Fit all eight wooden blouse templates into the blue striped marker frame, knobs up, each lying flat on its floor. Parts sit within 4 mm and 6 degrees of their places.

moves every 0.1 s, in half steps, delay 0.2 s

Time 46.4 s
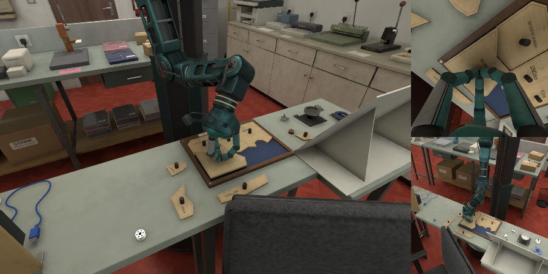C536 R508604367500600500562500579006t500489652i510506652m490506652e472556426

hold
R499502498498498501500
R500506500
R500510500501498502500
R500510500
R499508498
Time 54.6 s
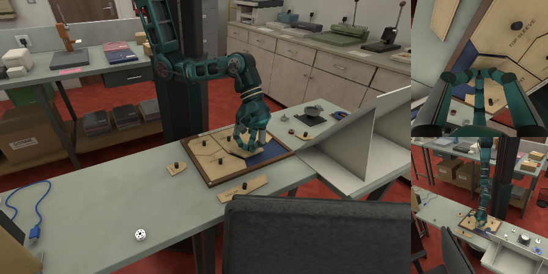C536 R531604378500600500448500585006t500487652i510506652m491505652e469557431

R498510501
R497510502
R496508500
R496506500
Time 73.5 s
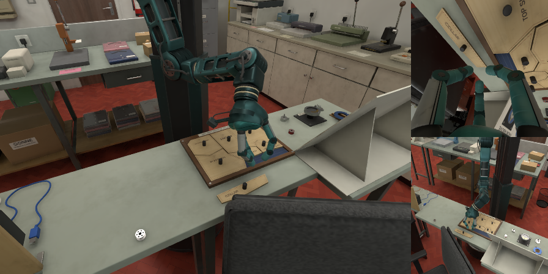C536 R530596355522594475565505576029t500477652i520511653m480511653e478553423

R479514464532538518500
R481516476527530514500
R488518488517516509500
R495518499
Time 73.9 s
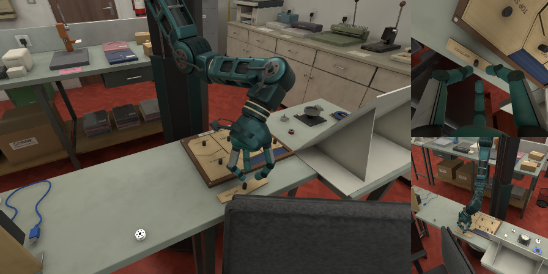C536 R525600345504600493587499549029t500477652i520511653m480511653e491541405

R499512503
R499504503
hold
hold
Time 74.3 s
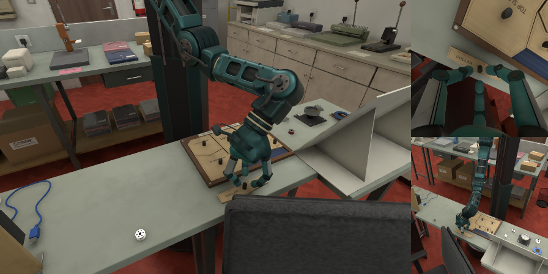C536 R523603344501600500590499543029t500477652i520511653m480511653e494535399

R500510500t500502501i497498500m503498500
R500520500t500504501i495497500m505497500
R500522500498500501500t500505500
R500520500t500506500i495497500m505497500
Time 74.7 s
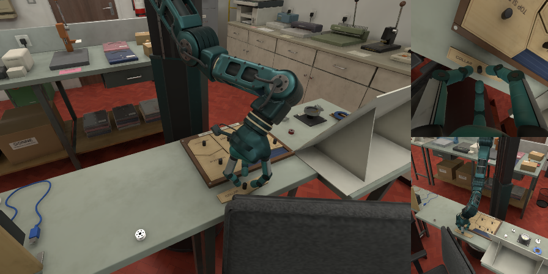C536 R523604344500600500590499543028t500478652i519511653m481511653e494535399

R500516500t500506500i495497500m505497500
R500508500t500506500i495497500m505497500
Rt500506499i495497499m506497499
R500500500t500506499i499499499m503498499
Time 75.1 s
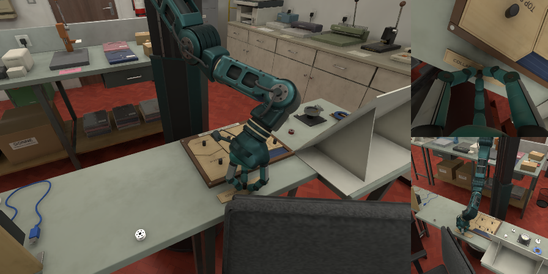C536 R523608344500600500590500543014t500485653i513508653m487508653e495533398

Rt500504498i494497497m506497497
Rt500509495i487493492m512493492
Rt500513492i481489488m518490488
Rt500514492i481489488m519490488
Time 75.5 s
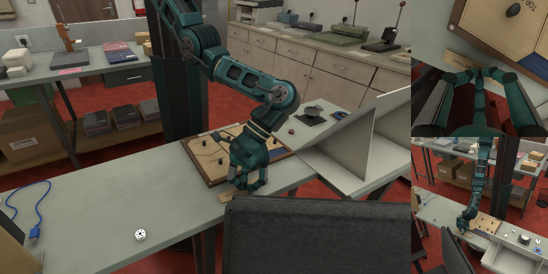C536 R523608344500600500590500543009t500488653i512507653m489506653e495533398

R500498500
R500490500t500513493
R500482500
R500470500
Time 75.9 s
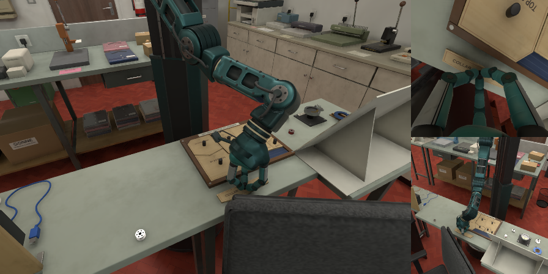C536 R523608344500600500590500543006t500489652i510506652m490506652e495534398

R500460500499504498500
R501456497493514492500
R501458495484528484500
R503464493477540477500
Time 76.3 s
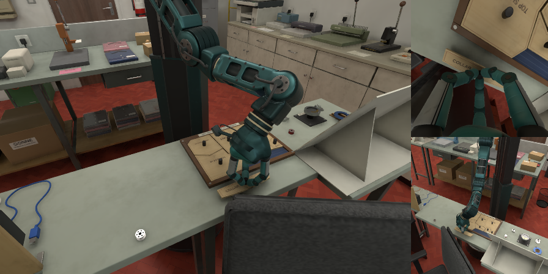C536 R523603344501600499591500542006t500489652i510506652m490506652e494535399

R505468492474548469500
R508472490479554464500
R511478491481558460500
R513484490487560459500
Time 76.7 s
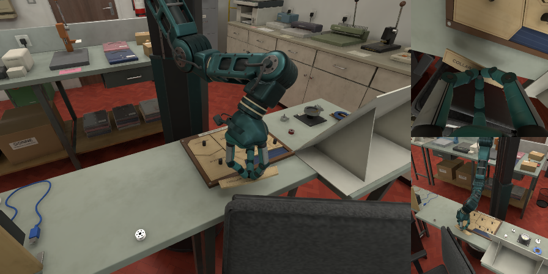C536 R524594342514597482598489518006t500489652i510506652m490506652e489541404

R516490493493560457500
R520490495499560456500
R522494501507560456500
R521494508512560458500
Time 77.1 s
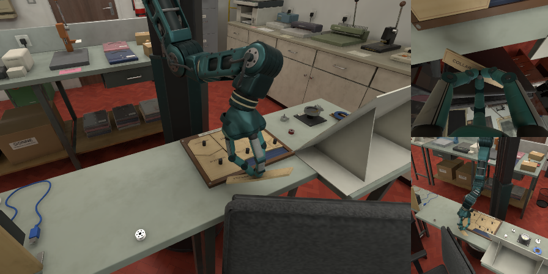C536 R528590340530588463589461479006t500489652i510506652m490506652e484545407

R521498516518560459500
R521498523522560463500
R517500529529560466500
R514500538534558471500
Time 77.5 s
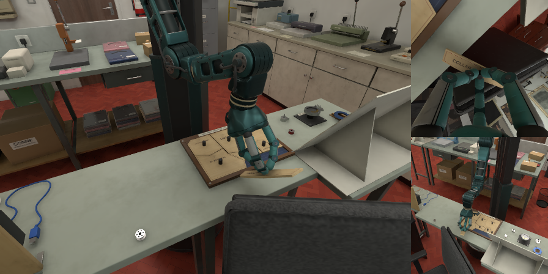C536 R533589341537581454556441442006t500489652i510506652m490506652e481547408

R509504543537558473500
R510504548540558476500
R509504550542558480500
R509504550540560481500
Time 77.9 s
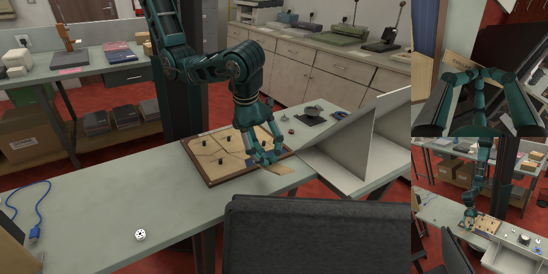C536 R536589349535583457512450414006t500489652i510506652m490506652e479548409

R511506549539562484500
R515508549537562487500
R518510545535562493500i482490489m519491488
R520512542537562499500i482490489m519491488
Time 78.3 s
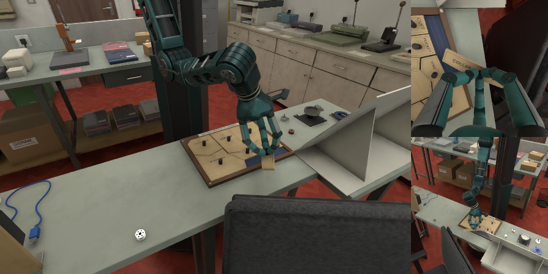C536 R538591360530590467467478408006t500489652i510506652m490506652e476551413

R520514537536562506500m519491488
R518516531536558514500m519491488
R518520526534554517500m519491488
R517522520527546519500i482490488m519491488
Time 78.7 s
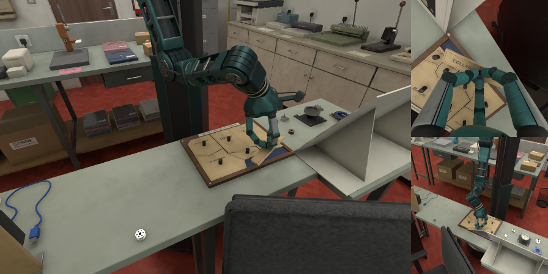C536 R542593369518596481429500430006t500489652i510506652m490506652e476552416

R512526516522536517500i481491488m519491488
R506530510513520511500i482491489m519491489
R500532504i482491489m519491488
R498526501i482491489m519491488
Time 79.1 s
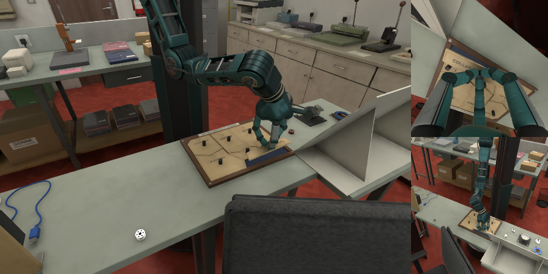C536 R545598374502600498409501458006t500489652i510506652m490506652e482549414

R498518501500500500500i481491489m519491488
Ri481491489m519491488
Ri481491489m519491488
Ri481491488m519491488
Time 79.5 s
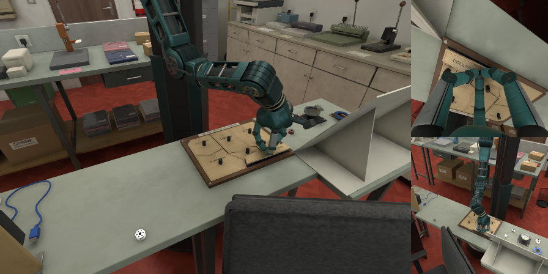C536 R545604375500600501408500461006t500489652i510506652m490506652e482549414

Ri481491488m519491488
R500500500i481491488m519491488
R500504500497498499500i481491488m519491488
R500508500i481491488m519491488
R500510500498498501500i481491488m519491488
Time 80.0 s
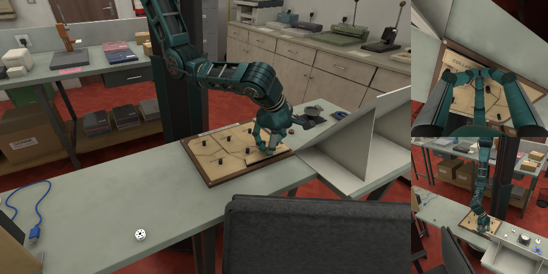C536 R545604375500600500408500460006t500489652i510506652m490506652e482549414

R500510500i481491488m519491488
R500508500i481491488m519491488
R500506500i481491488m519492488
R500504500i481491488m519492488
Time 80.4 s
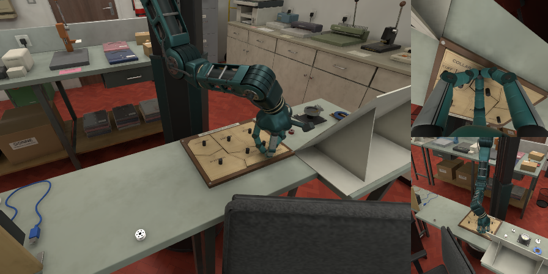C536 R545606375499600499409499459006t500489652i510506652m490506652e482549414

R500504500i481491488m519492488
Ri481491488m519492488
Ri481491488m519492488
Ri481491489m519492489
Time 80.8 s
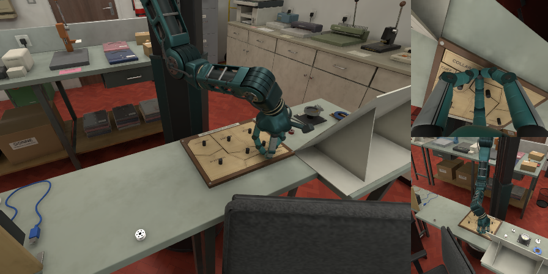C536 R545607375499600499409499459006t500489652i510506652m490506652e482549414

Ri481491489m519492489
Rt500510495i486493492m515494492
R500502500t500503499i495498498m505498498
Rt500499500i501500500m499500500
Rt500499500
Rt500498499i501501499m499501499
Rt500498499i502501499m498501499
R500496500t500494500i505503500m495503500
R500482500t500489500i510506500m490506500
R497466499499500498500t500485500i513507500m487508500
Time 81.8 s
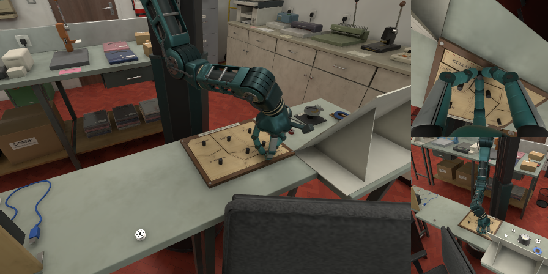C536 R545607375499600499409499459011t500486652i512507652m488507652e482549414

R481458495492500491500t500484500i514508500m486508500
R457456491487502482500
R433454489481506476500
R415454486476508475500
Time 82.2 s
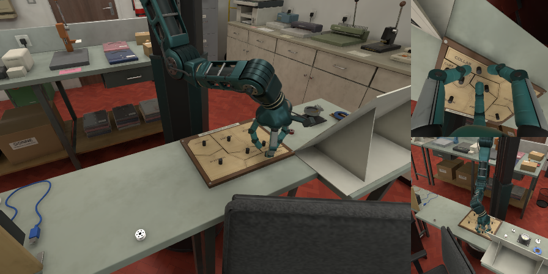C536 R544602374502600497409501459041t500471652i525514652m475514652e480550416

R400458485475510478500
R392462483477514481500
R387464481481516488500
R384468481487518494500
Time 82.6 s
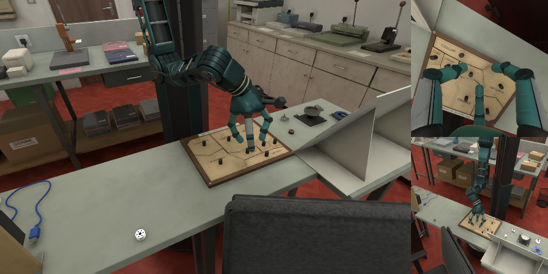C536 R528592371519596481408511463053t500465652i530517652m470517652e464557427

R385472482490520499500
R388474483492520502500
R396478482496518505500
R406480484497518507500
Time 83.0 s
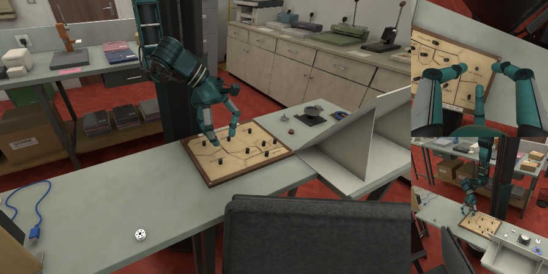C536 R504585367522592468405514474053t500465652i530518652m470517652e455560438

R425484487499516505500
R443488490500512504500
R466492494500506504500
hold
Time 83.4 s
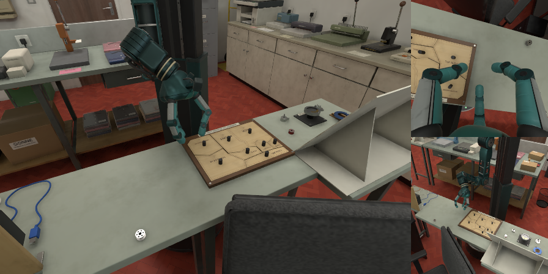C536 R483580363515592463402511486053t500465652i530518652m470517652e453560440

hold
hold
hold
hold
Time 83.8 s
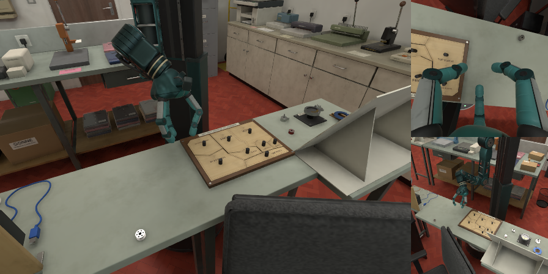C536 R480579363513592463401509488053t500465652i530518652m470517652e453560440

hold
hold
hold
hold
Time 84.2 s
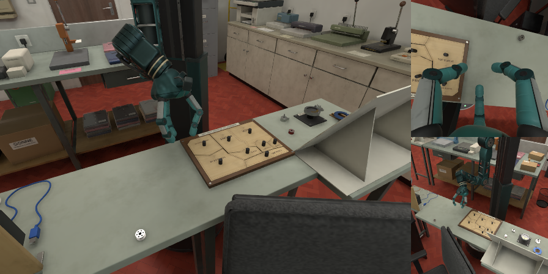C536 R480579363513592463401509488053t500465652i530518652m470517652e453560440

hold
hold
hold
hold
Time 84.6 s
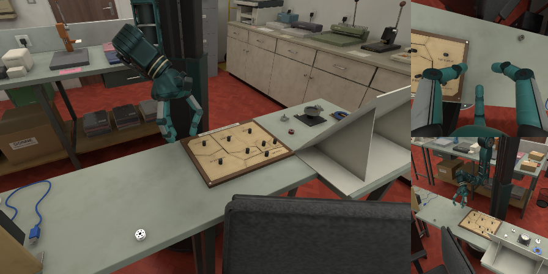C536 R480579363513592463401509488053t500465652i530518652m470517652e453560440

done
